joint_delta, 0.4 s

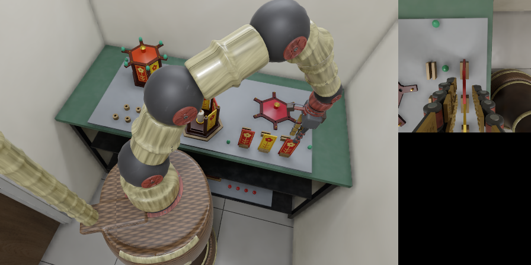R joints 75 25 34 81 0 39 37, 186 -587 182, 0 0 -100, -92 39 0, 22. Torso joints 344. Base. Camera -259 -82 1039, 52 -11 -84, -19 -98 2

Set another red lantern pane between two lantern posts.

R499520508491497479516500
